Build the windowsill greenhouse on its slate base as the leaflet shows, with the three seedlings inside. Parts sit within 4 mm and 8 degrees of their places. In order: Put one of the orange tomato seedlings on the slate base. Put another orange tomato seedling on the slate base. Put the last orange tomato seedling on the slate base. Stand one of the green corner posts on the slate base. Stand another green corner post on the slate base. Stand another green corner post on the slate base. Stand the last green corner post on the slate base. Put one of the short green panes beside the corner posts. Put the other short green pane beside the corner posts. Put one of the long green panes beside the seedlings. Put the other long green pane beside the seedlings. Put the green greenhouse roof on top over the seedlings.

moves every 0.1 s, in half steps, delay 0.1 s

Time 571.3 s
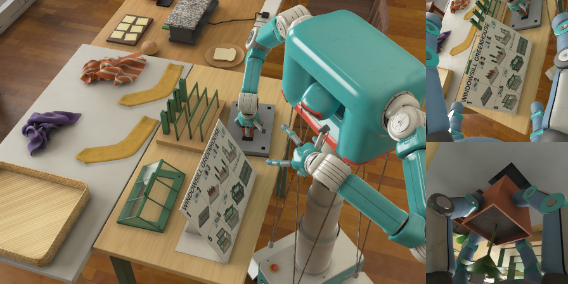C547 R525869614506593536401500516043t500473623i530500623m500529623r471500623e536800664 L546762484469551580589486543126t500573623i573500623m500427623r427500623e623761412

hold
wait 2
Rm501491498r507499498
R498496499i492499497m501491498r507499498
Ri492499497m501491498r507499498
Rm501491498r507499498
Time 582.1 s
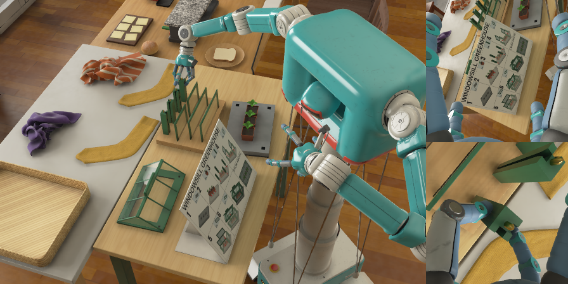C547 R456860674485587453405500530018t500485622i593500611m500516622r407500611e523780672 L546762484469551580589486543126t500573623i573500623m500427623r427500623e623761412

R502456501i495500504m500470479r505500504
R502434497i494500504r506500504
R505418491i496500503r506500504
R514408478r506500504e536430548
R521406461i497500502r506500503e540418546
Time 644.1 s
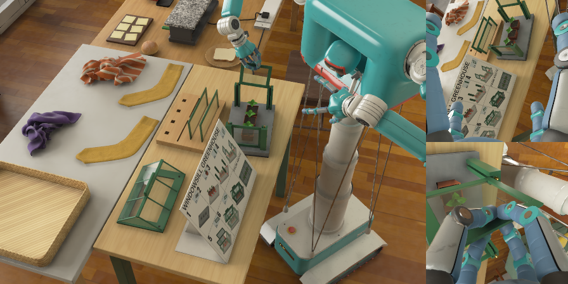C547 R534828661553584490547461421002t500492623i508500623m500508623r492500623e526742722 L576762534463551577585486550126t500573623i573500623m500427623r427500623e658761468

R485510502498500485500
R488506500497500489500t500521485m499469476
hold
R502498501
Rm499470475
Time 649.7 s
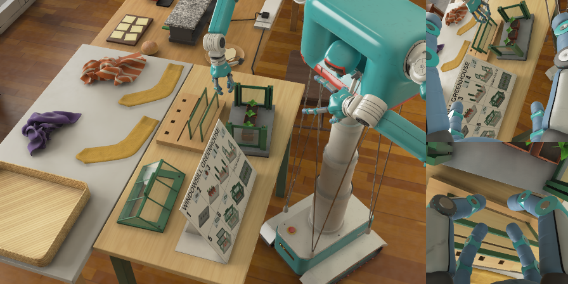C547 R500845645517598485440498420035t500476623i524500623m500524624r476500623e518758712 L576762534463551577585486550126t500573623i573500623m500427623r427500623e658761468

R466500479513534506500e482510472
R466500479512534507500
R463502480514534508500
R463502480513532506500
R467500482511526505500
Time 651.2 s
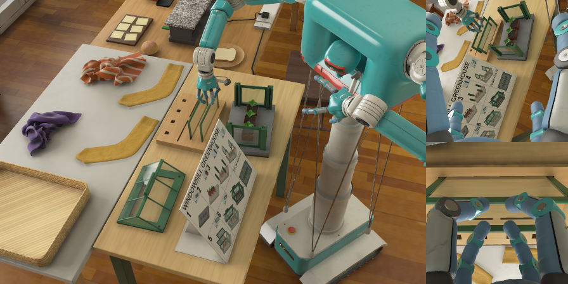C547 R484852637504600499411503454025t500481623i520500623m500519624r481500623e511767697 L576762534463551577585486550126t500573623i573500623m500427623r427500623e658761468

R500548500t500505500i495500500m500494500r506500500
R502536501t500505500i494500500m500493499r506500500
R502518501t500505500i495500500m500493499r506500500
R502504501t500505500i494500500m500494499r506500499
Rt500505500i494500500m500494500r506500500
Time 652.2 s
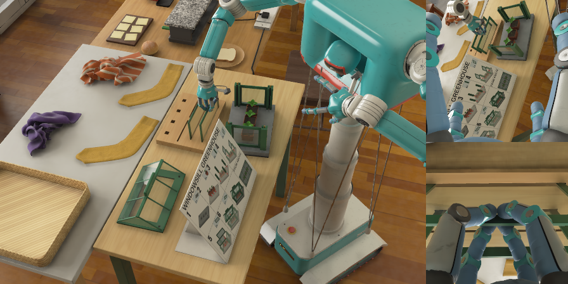C547 R484862637504600499411503454003t500491622i509500623m500508622r493500623e512774694 L576762534463551577585486550126t500573623i573500623m500427623r427500623e658761468

R500462500t500520486r529500475
R504448500499498502500
R512438500502496501500
R525426497502496501500
R541420494503494502500
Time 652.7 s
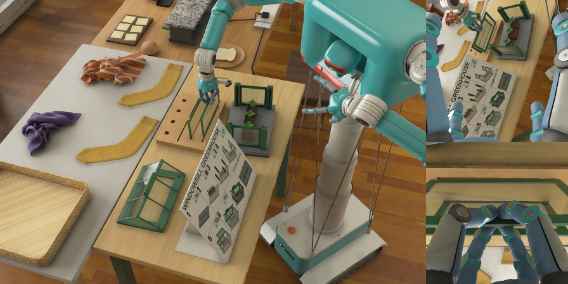C547 R486850637503600500412503452003t500491622i509500622m500507622r493500623e511769697 L576762534463551577585486550126t500573623i573500623m500427623r427500623e658761468

R553418495504492500500
R556418492504492500500e494454513
R556418492504492500500
R556420492504490500500
R556424492504492500500
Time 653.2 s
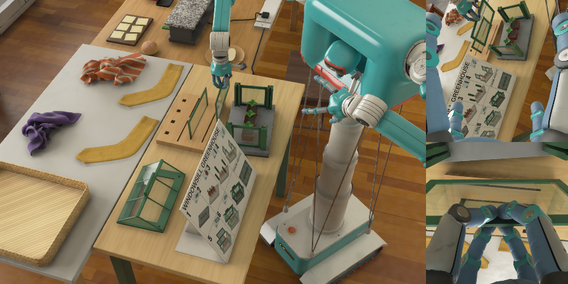C547 R500828634502600503416503446003t500491622i509500622m500507622r493500623e510757702 L576762534463551577585486550126t500573623i573500623m500427623r427500623e658761468

R554434493504494500500
R541472494503494499500
R524508496
R510514499
hold
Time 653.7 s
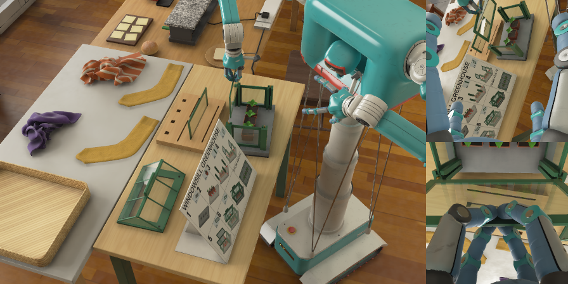C547 R510820633501600506419504442003t500491622i509500622m500507622r493500623e509753701 L576762534463551577585486550126t500573623i573500623m500427623r427500623e658761468

hold
hold
R499510502501498503500
R496522500501498505500
R496520500
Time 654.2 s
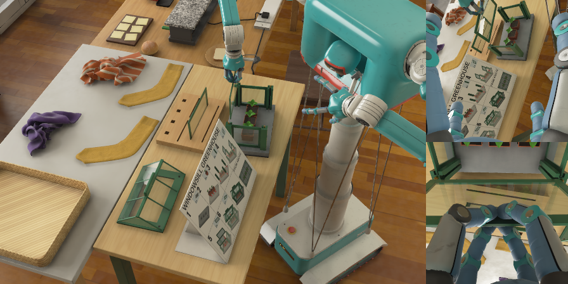C547 R510822633500600506419503441003t500491622i509500622m500507622r493500623e509754701 L576762534463551577585486550126t500573623i573500623m500427623r427500623e658761468

R499514502
R502512501
R501512498
R501510498497500501500
R501508498
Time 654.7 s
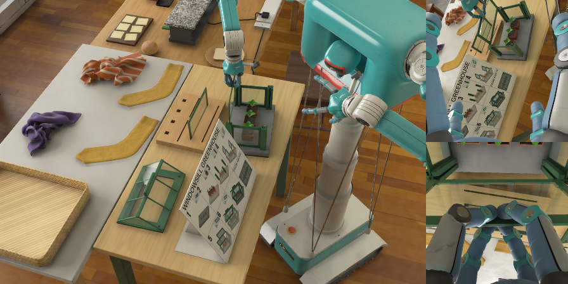C547 R509827632499600506419503441003t500491622i509500622m500507622r493500623e509757700 L576762534463551577585486550126t500573623i573500623m500427623r427500623e658761468

R501508505493500500500
R503510511489500503500
R504506509
R502500504
hold
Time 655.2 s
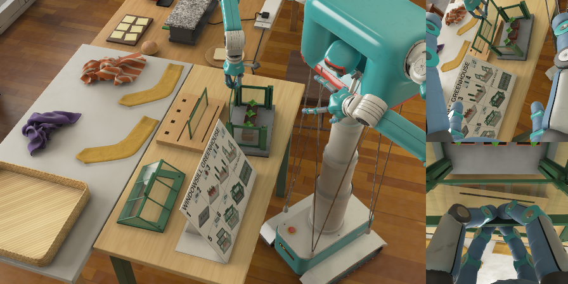C547 R509830634498600500419498441003t500491622i509500622m500507622r493500623e511758703 L576762534463551577585486550126t500573623i573500623m500427623r427500623e658761468

hold
R502514501498500499500t500519487i471501476m500471477r530501474
R501534503
R501554503
R500566500
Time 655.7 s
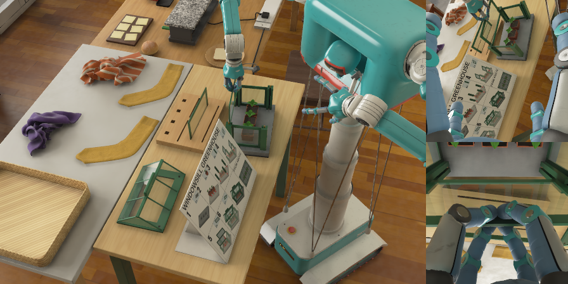C547 R509835634498600500419498441003t500491622i509500622m500507622r493500623e512760703 L576762534463551577585486550126t500573623i573500623m500427623r427500623e658761468

R502572501
R502566501497502501500
R502552501
R499536502
R500526500
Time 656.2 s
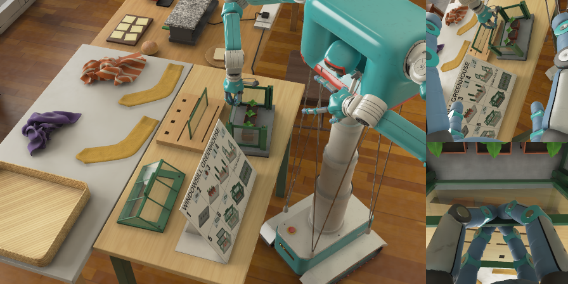C547 R509853634498600499419498442003t500491622i509500622m500507622r493500623e514771701 L576762534463551577585486550126t500573623i573500623m500427623r427500623e658761468

R502522501
R502512501
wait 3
Rt500510494i483501490m500484490r517501489
Rt500499500i499500500m500499500r501500500
Rt500498500i501500500m500501500r499500500
Rt500498500i503500500m500503500r498500500
Rt500497499i503500499m500504499r497500499
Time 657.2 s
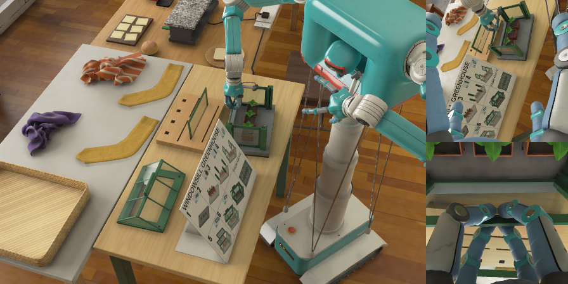C547 R509857634498600498419498442007t500489622i511500623m500509623r491500623e515773700 L576762534463551577585486550126t500573623i573500623m500427623r427500623e658761468

Rt500492500i508500500m500510500r489500499
Rt500485500i514500500m500516500r483500499
Rt500488501m500513501r485500500
Rt500494501i507500501m500507501r492500501
Rt500500501r498500501
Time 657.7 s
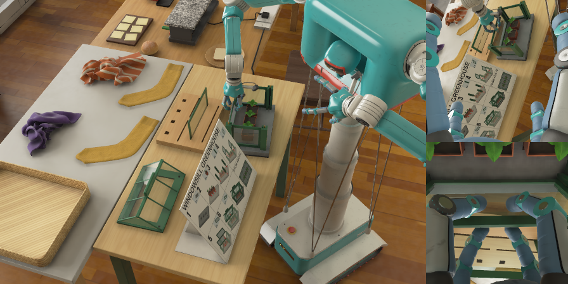C547 R509857634498600499419498442034t500475622i523500623m500523623r476500622e515774700 L576762534463551577585486550126t500573623i573500623m500427623r427500623e658761468

hold
hold
R500484500
R500460500
R481450500495500501500
R444458499485504502500e494458517
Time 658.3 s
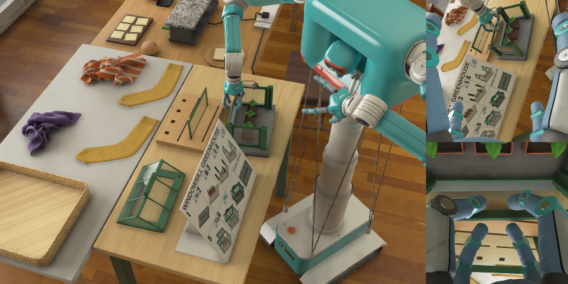C547 R509854634498600499419498442034t500477623i524500624m500524623r476500623e514771701 L576762534463551577585486550126t500573623i573500623m500427623r427500623e658761468

R415474497476506504500
R399490497472506504500
R399500497469508505500
R397502496466508505500
R396502498466508505500
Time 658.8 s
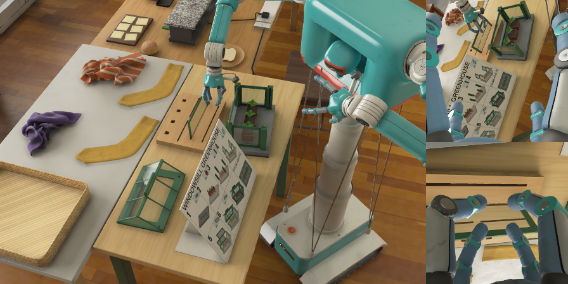C547 R487848632494597477416483448034t500477623i524500624m500524623r476500623e514765705 L576762534463551577585486550126t500573623i573500623m500427623r427500623e658761468

R396502498468508506500
R397502496468508506500
R399502497471506506500
R412502498476506504500
R433502499484504504500
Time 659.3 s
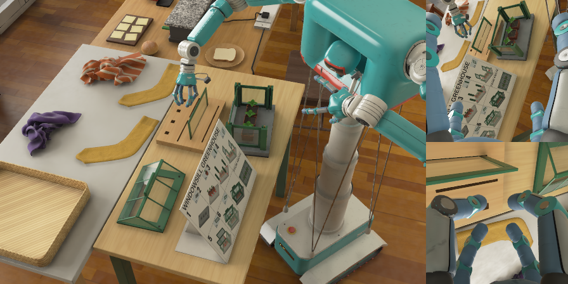C547 R458850631488586450414466463034t500477623i524500624m500524623r476500623e514773700 L576762534463551577585486550126t500573623i573500623m500427623r427500623e658761468

R460500501491502504500
R486498501
hold
hold
hold
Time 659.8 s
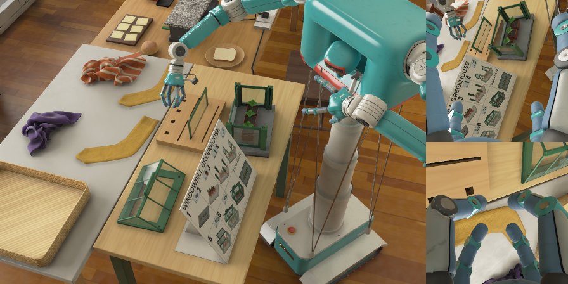C547 R448850630485581443414461467034t500477623i524500624m500524623r476500623e513778693 L576762534463551577585486550126t500573623i573500623m500427623r427500623e658761468

B496500500
B484500500
B469500500
B457500500
B452500499
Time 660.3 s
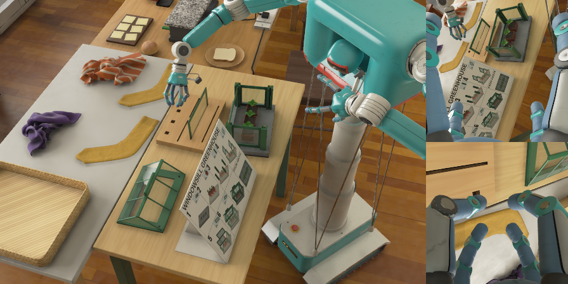C547 R453851633486581444414462467034t500477623i524500624m500524623r476500623e519778698 L581762537463551578585486550126t500573623i573500623m500427623r427500623e664761472

B453500499
B460500499
B472500499
hold
hold
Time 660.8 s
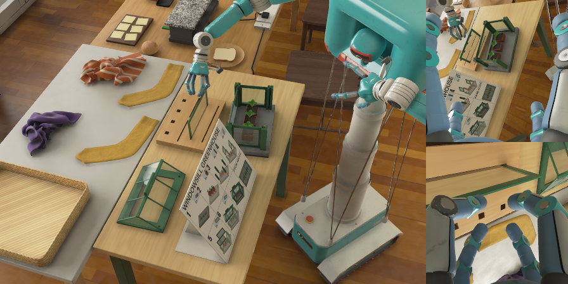C547 R473850646485581443414461467034t500477623i524500624m500524623r476500623e538778710 L601762551462551577585487550126t500573623i573500623m500427623r427500623e683761485

hold
hold
hold
hold
hold
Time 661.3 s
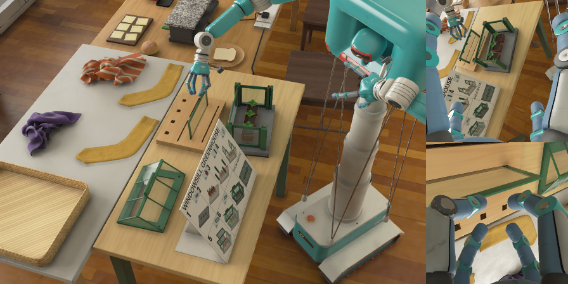C547 R473850647485581443414461467034t500477623i524500624m500524623r476500623e538778710 L601762551463551577585486550126t500573623i573500623m500427623r427500623e683761485

hold
hold
hold
R505512496t500505500i494500500m500495500r505500500
R507530488
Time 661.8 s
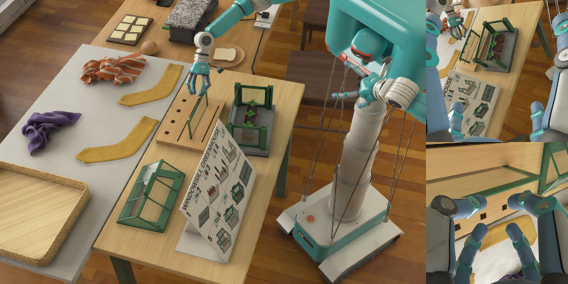C547 R473850647485581443414461467034t500477623i524500624m500524623r476500623e538778710 L601762551463551577585486550126t500573623i573500623m500427623r427500623e683761485

R506540483t500505500i494500500m500495500r505500500
R501544482t500505500i494500499m500495500r505500500
R499536483t500505500i494500500m500495500r505500500
R498528487t500505500i494500500m500495500r505500500
R499514495t500505500i495500500m500495500r505500500
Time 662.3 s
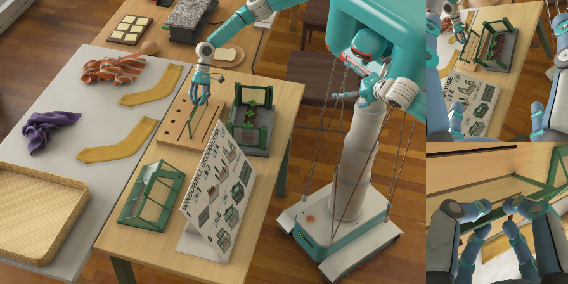C547 R474861642485581443414462467020t500484623i516500623m500517623r482500623e539784702 L601762551463551577585486550126t500573623i573500623m500427623r427500623e683761485

Rt500505500i494500500m500495500r505500500
Rt500505500i494500500m500494500r505500500
Rt500505500i494500500m500494500r506500500
Rt500502499m500498499r506500499
Rt500508495i486500492m500487492r513500493
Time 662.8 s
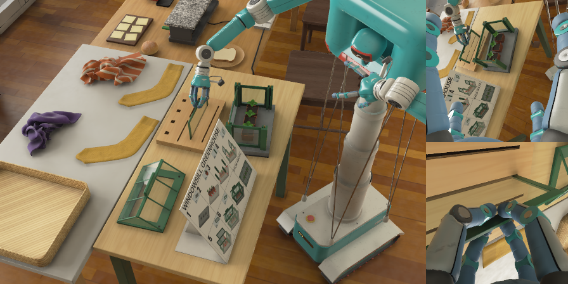C547 R473863641485581443414461467008t500490624i510500624m500512624r488500624e539786700 L601762551463551577585486550126t500573623i573500623m500427623r427500623e683761485

R502494501t500516489i475500481m500475482r524500483
R502476501t500522483i468500471m500468474r531500473
R502454501t500521484i469500473m500470476r529500475
R503434499498498499500t500520486m500471477r528500477
R505418499500496500500i470500474
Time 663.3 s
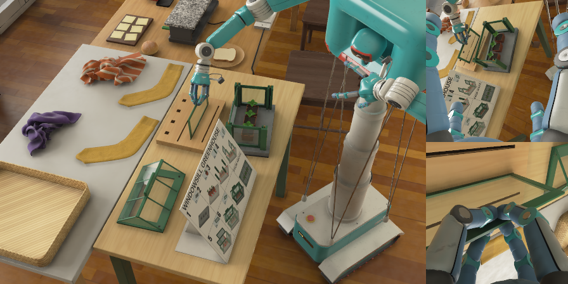C547 R473858642485581443414461467003t500493622i507500623m500509622r491500622e538783703 L601762551463551577585486550126t500573623i573500623m500427623r427500623e683761485

R513400498e489438549
R523392497502496501500e492430551
R536394494502494501500e499432548
R550398491502494501500
R568412488503494499500
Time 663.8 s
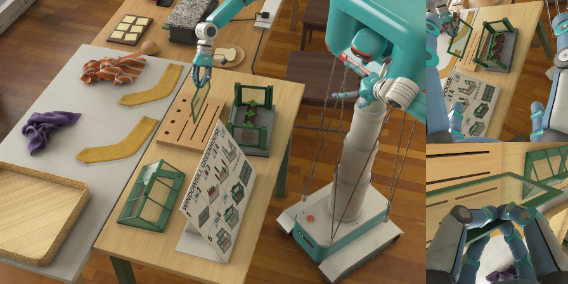C547 R478833641486582444415461464003t500493622i507500623m500509622r491500622e537767716 L601762551463551577585486550126t500573623i573500623m500427623r427500623e683761485

R585430484503494499500
R598450482502494501500
R605470482500494500500
R609486479501494498500
R611500479503494499500
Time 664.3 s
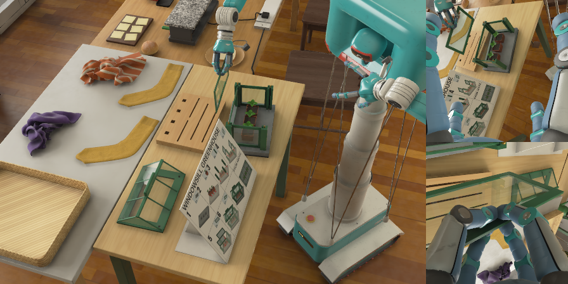C547 R501816636488583445418461459003t500493622i507500623m500509622r491500622e541753727 L601762551463551577585486550126t500573623i573500623m500427623r427500623e683761485

R607508478502494501500
R609514479502494501500
R607516481503496499500
R603518481503496499500
R585514484
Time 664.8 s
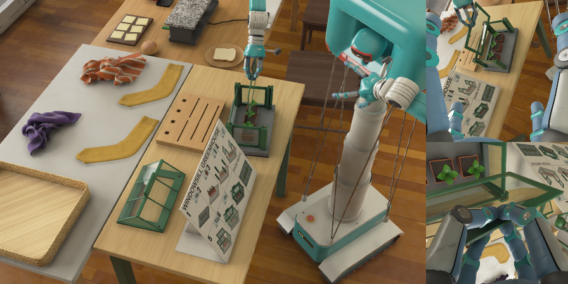C547 R531819631490584447420462454003t500493622i507500623m500509622r491500622e543756729 L601762551463551577585486550126t500573623i573500623m500427623r427500623e683761485

R560508490
R531504495
R510500499500498500500
hold
hold
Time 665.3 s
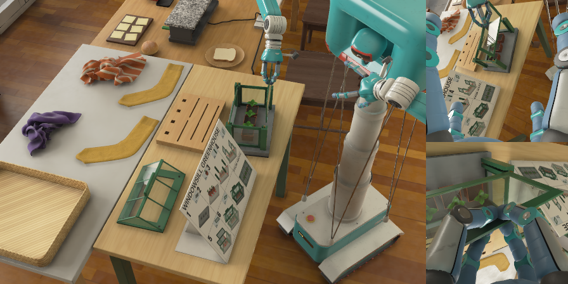C547 R545821628491584447421462453003t500493622i507500623m500509622r491500622e543763727 L601762551463551577585486550126t500573623i573500623m500427623r427500623e683761485

R497506498499502502500
R497514498498502503500
R498516499498502503500
R499512502
R500512500
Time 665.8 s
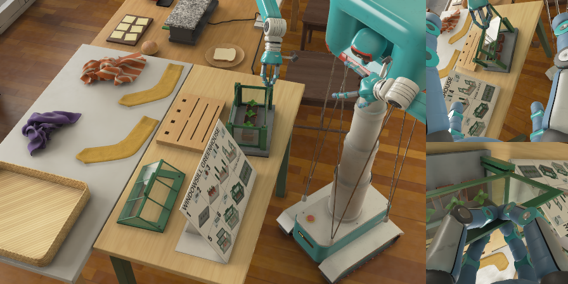C547 R544824627489583446421460454003t500493622i507500623m500509622r491500622e544766727 L601762551463551577585486550126t500573623i573500623m500427623r427500623e683761485

R501512498
R501510498499500502500
R502508501497500501500
R503510507493500500500
R501512510489500503500
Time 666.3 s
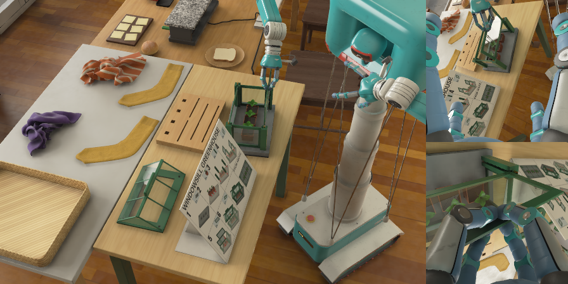C547 R544828627489583445421459454003t500493622i507500623m500509622r491500622e545769727 L601762551463551577585486550126t500573623i573500623m500427623r427500623e683761485

R502508508
Rt500519487i469500473m501471477r528500477
hold
R500496500
R502498501
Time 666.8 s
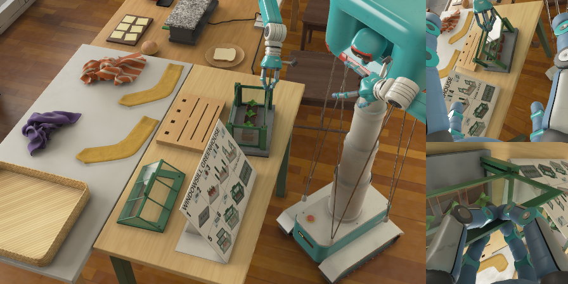C547 R544830628488580441422456456003t500493622i507500623m500509622r491500622e548769730 L601762551463551577585486550126t500573623i573500623m500427623r427500623e683761485

R502514504
R502534504
R501552503e509528496
R501566503e513536494
R501572503e517542492
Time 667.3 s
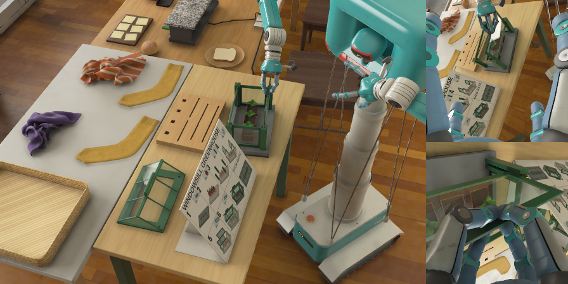C547 R544837629488580441422456456003t500493622i507500623m500509622r491500622e549773729 L601762551463551577585486550126t500573623i573500623m500427623r427500623e683761485

R501568503e518540490
R500552500m501471477e512530491
R500536500m501471477
R502528501m501471477
R502522501m501471477
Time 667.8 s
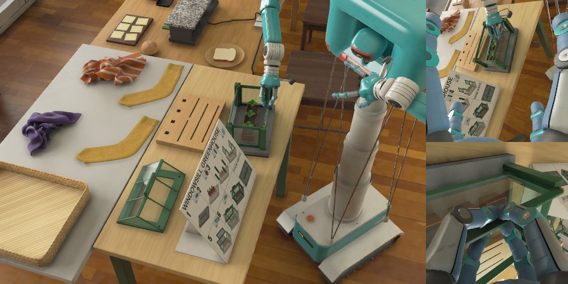C547 R544854629488580441422456456003t500493622i507500623m500509622r491500622e553783727 L601762551463551577585486550126t500573623i573500623m500427623r427500623e683761485

R500510500m501471477
R500500500i469500472m501471477
Rm501471477
Rt501518487m501471477
Rt500514491i475500481m501477484r523500484
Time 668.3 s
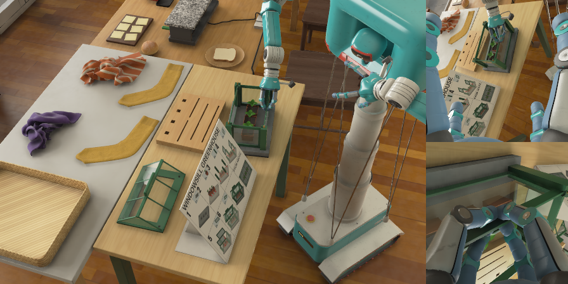C547 R544857629488580441422456456003t500493622i507500623m500509622r491500622e554784726 L601762551463551577585486550126t500573623i573500623m500427623r427500623e683761485

Rt500505498i490500495m500492496r508500496
Rt500499500i501500500m500501500r499500500
Rt500498500i502500500m500502500r498500500
Rt500497499i503500499m500503499r497500499
Rt500496499i504500499m500504499r496500499
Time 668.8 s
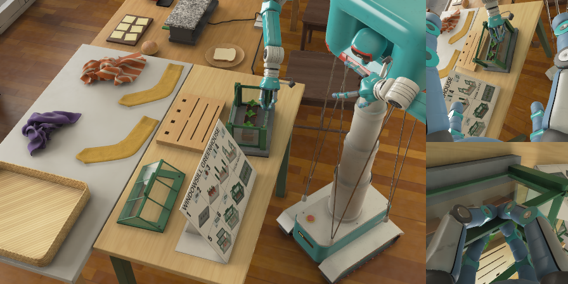C547 R544857629488580441422456456007t500491622i509500624m500511623r489500623e554784726 L601762551463551577585486550126t500573623i573500623m500427623r427500623e683761485

Rt500486500i515500499m500513500r487500500
Rt500478500i524500499m500522500r480500500
Rt500484501i518500500m500516501r484500501
Ri510500501m500509501r491500501
hold
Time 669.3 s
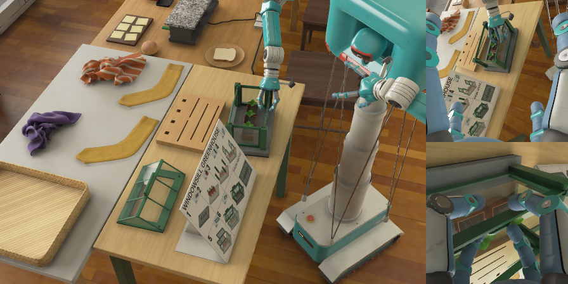C547 R544857629488580441422456456043t500472622i528500622m500528622r473500623e554784726 L601762551463551577585486550126t500573623i573500623m500427623r427500623e683761485

hold
hold
hold
R500492500
R502472501498500499500
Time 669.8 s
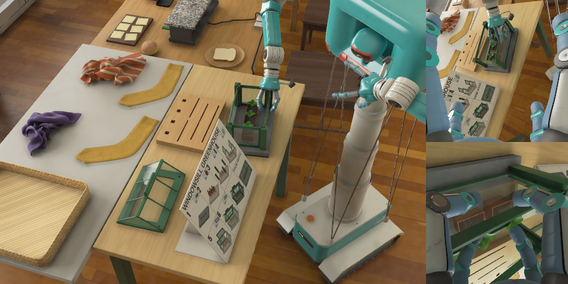C547 R544857629488580441422456456047t500470623i530500623m500530623r470500623e554784726 L601762551463551577585486550126t500573623i573500623m500427623r427500623e683761485

R498452503497504498500
R481448516495514492500
R462456531492526486500
R451470538489530484500
R450480540489532484500
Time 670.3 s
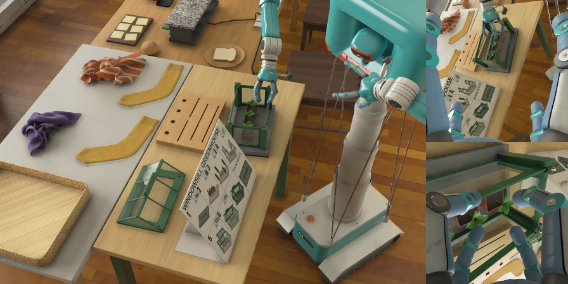C547 R539847632486579440415459467047t500470623i530500623m500530623r470500623e553777731 L601762551463551577585486550126t500573623i573500623m500427623r427500623e683761485

R451486538489532484500
R455488536489530484500
R456488534489530484500
R456488534490532482500
R458488535490532482500
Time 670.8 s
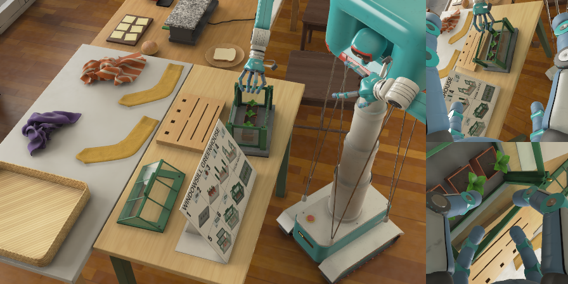C547 R526843642480575437404472498047t500470623i530500623m500530623r470500623e555769737 L601762551463551577585486550126t500573623i573500623m500427623r427500623e683761485

R459488533489532484500
R460488532489532484500
R461490530489530484500e499480506
R460490532489530484500
R458488531490530485500
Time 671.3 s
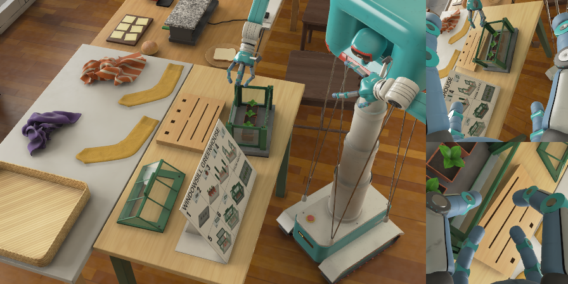C547 R514841651472572437405490530047t500470623i530500623m500530623r470500623e556764740 L601762551463551577585486550126t500573623i573500623m500427623r427500623e683761485

R460488532492532483500
R462488531490532482500
R461488530489532484500
R461488530489530484500
R460488532489530484500
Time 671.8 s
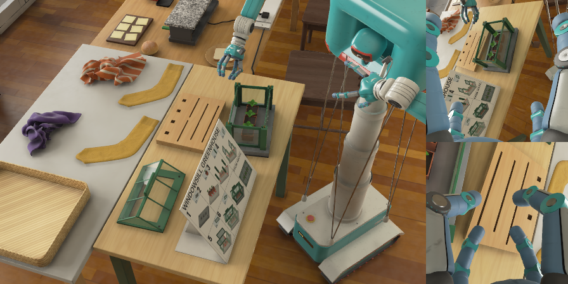C547 R503838660465571439418508557047t500470623i530500623m500530623r470500623e557760741 L601762551463551577585486550126t500573623i573500623m500427623r427500623e683761485

R458488531489532484500
R458488531489532484500
R459490533489530484500
R456492534490530485500
R456498534492532483500
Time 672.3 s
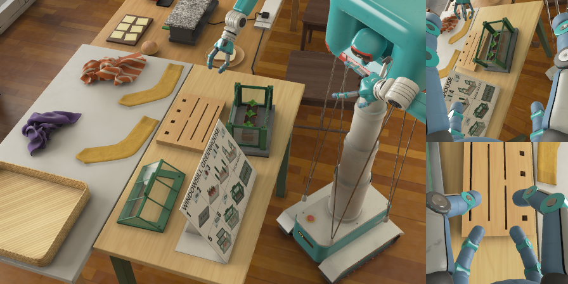C547 R491836668459571443441527576047t500470623i530500623m500530623r470500623e556757741 L601762551463551577585486550126t500573623i573500623m500427623r427500623e683761485

R456510534490532482500
R457524532489530484500
R467542524489530484500
R477554519490530485500
R488550512493524489500
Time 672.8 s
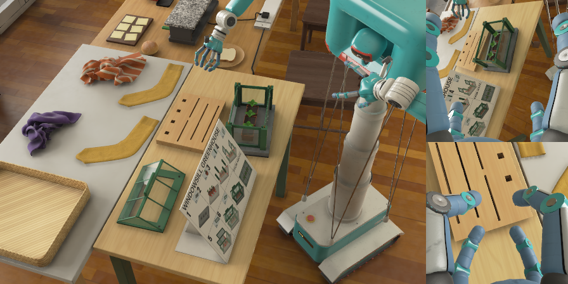C547 R479841677454573449472542586047t500470623i530500623m500530623r470500623e555764738 L601762551463551577585486550126t500573623i573500623m500427623r427500623e683761485

R495538504494518491500
R499520502
hold
R502496501500500500500
hold
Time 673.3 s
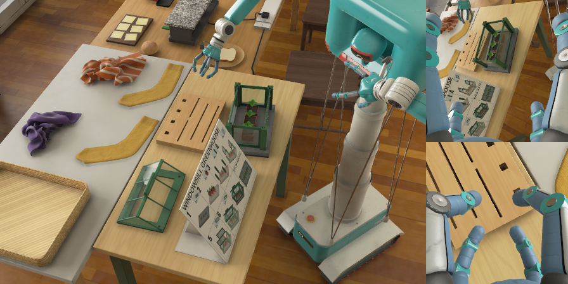C547 R477850678452574452487547587047t500470623i530500623m500530623r470500623e554770735 L601762551463551577585486550126t500573623i573500623m500427623r427500623e683761485

B500500501
R500498500 B505500508
B515500520
R496500495 B525501536
R494500491 B534501550
